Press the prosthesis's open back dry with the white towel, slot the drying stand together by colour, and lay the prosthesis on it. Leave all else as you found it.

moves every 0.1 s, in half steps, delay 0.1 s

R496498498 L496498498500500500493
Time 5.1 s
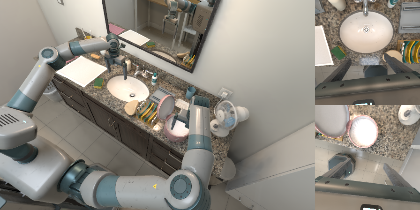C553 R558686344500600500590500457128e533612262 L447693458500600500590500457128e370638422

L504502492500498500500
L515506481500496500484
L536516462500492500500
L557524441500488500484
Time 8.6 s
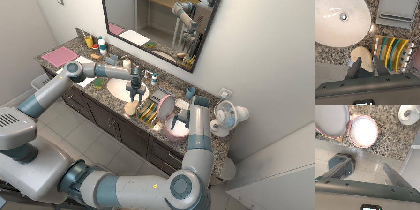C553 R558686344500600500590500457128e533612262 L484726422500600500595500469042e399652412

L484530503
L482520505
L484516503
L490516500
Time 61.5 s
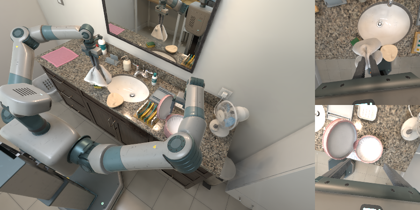C553 R558686372500600500590500457128e533612290 L410686465500600500590500457017e326629449

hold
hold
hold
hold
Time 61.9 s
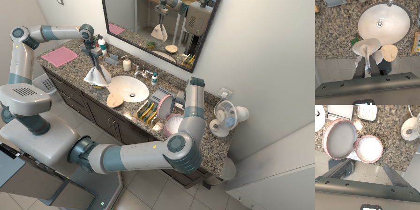C553 R558686372500600500590500457128e533612290 L410686465500600500590500457017e326629449

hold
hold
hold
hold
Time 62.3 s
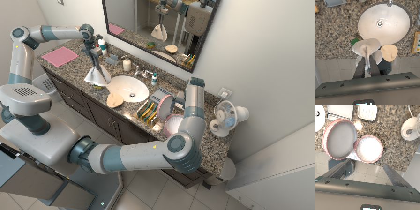C553 R558686372500600500590500457128e533612290 L410686465500600500590500457017e326629449

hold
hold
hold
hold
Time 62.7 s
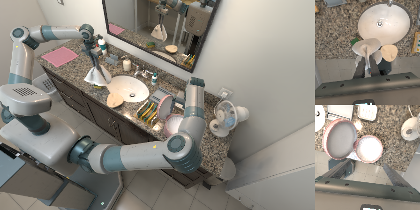C553 R558686372500600500590500457128e533612290 L410686465500600500590500457017e326629449

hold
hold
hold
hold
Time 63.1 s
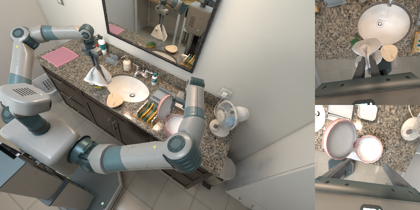C553 R558686372500600500590500457128e533612290 L410686465500600500590500457017e326629449

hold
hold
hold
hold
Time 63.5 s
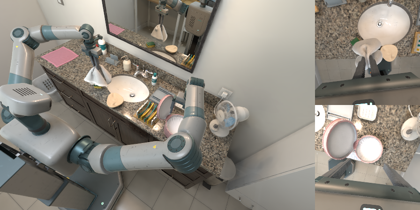C553 R558686372500600500590500457128e533612290 L410686465500600500590500457017e326629449

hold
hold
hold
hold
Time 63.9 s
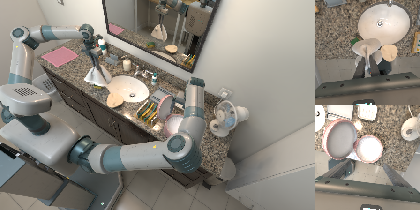C553 R558686372500600500590500457128e533612290 L410686465500600500590500457017e326629449

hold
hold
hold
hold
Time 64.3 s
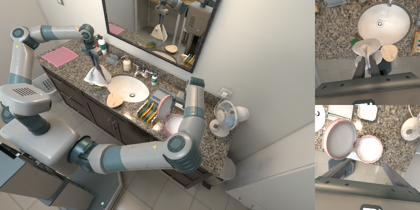C553 R558686372500600500590500457128e533612290 L410686465500600500590500457017e326629449

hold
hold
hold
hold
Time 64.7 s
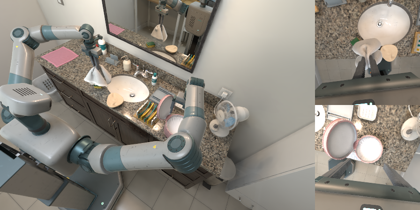C553 R558686372500600500590500457128e533612290 L410686465500600500590500457017e326629449

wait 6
L483498513
L465498530
L439498557
L417498578e450522500
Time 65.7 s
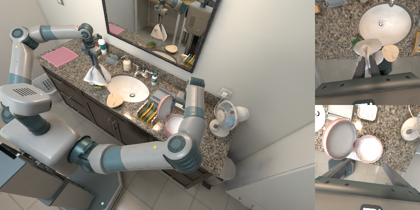C553 R558686372500600500590500457128e533612290 L406686469500600500590500457017e323631450

L400498591e444524499
L394498597e446524498
L392498599e452524498
L392500599e458524500
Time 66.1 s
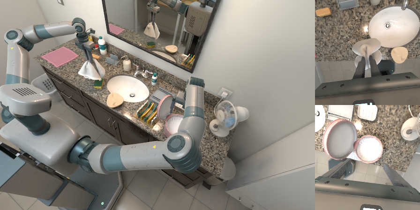C553 R557686372500600500590500457128e533612290 L388686486500600500590500457017e313635449

L392500601e466524500
L390498601e474522501
L390498601e484518503
L392500601e492516504
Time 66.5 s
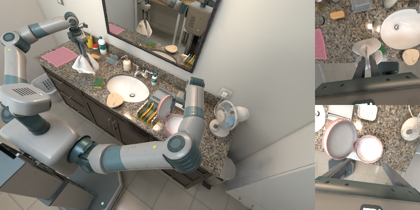C553 R557686372500600500590500457128e533612290 L373686501500600499590499457017e308638449

L394508599e500520510
L398522593e505524514
L414548580e503532514
L433574561e497540514
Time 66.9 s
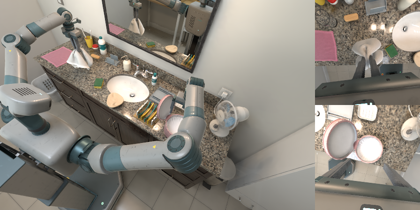C553 R557686372500600500590500457128e533612290 L357690516500600499590499457017e307642450

L456594540e491548514
L475606521500502500500e486552511
L488614509e484554509
L494616500
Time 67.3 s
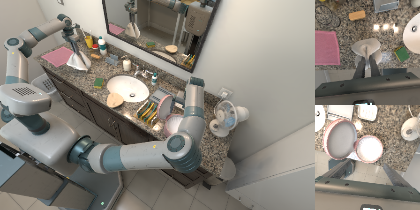C553 R557686372500600500590500457128e533612290 L351709522500600500590500457017e304650452

L498616498
L500612496
L500596496
L500580498
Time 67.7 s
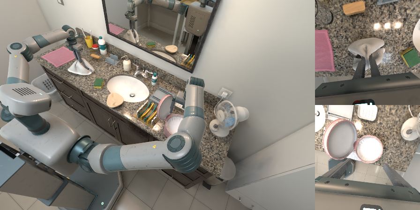C553 R557686372500600500590500457128e533612290 L351725522500600499590500457017e302658453

L500562496e502524506
L500550498
L500532498
hold
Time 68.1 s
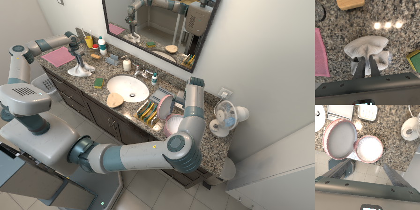C553 R557686372500600500590500457128e533612290 L351734522500600499590500456017e301662453

hold
hold
L498498496500500500500
hold
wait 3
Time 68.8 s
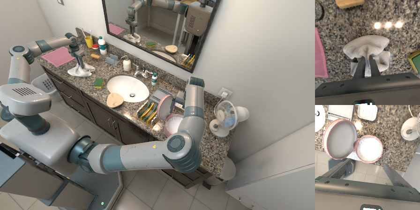C553 R557686372500600500590500457128e533612290 L351735522500600500590500457017e301662453

L500498498500500500540
L500498498500500500540
L500498498500500500531
hold
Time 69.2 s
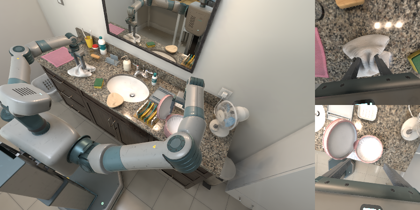C553 R557686372500600500590500457128e533612290 L351735522500600500590500457068e301662453

hold
hold
L500488498
L500468498
L500434498
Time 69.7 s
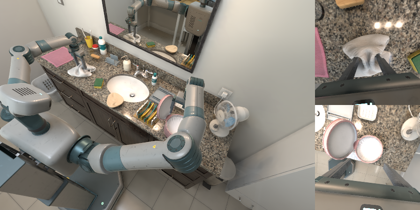C553 R557686372500600500590500457128e533612290 L351732522500600499590500457070e301662453

L502398494
L511386473500498500495
L527400439500494500500e485452483
L540436406500490500491e471462479
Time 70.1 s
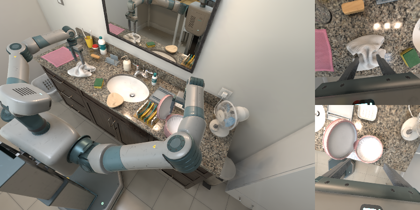C553 R557686372500600500590500457128e533612290 L353717519500600500591500458065e300655451

L551472382500486500500
L556500369498486500494
L560514363498486500500
L560518361498486500495
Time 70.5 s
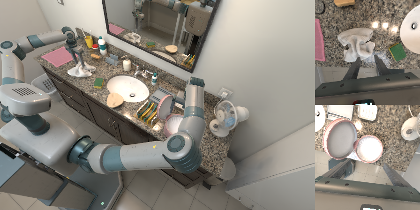C553 R557686372500600500590500457128e533612290 L362715499499600500593501464054e294652448

L562520359498484498500e488496493
L560520359498484498494e498492496
L560522359498484498500e506490500
L560520359498484498494e516490505
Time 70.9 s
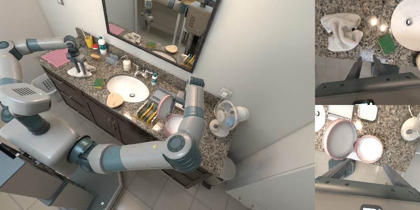C553 R557686372500600500590500457128e533612290 L371718478500600501596501473043e292651446

L562520359498486498500e529490511
L556518373498486498500e533488513
L545516396498490500500
L531510427498492500500
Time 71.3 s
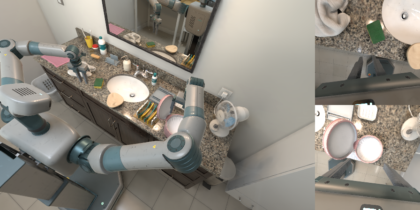C553 R557686372500600500590500457128e533612290 L381721456499600501598501481037e296649448

L516506457
L505502480498498498497
hold
hold
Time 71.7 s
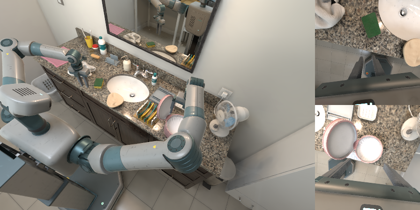C553 R557686372500600500590500457128e533612290 L383722452500600500598500482034e298648448

L500500498
L500500498
hold
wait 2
B502494495
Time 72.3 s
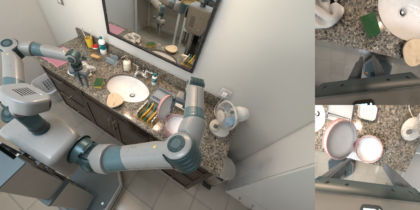C553 R557686371500600500590500456128e533612290 L383722452500600500598500482034e298648449

B504482485
B507469475
B509458466
B511449458
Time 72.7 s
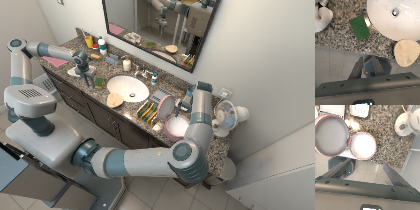C553 R576686353500600500586500449128e543612277 L409722449500600500596500473034e320648452

B511443452
B512439449
B512438448
B512440450
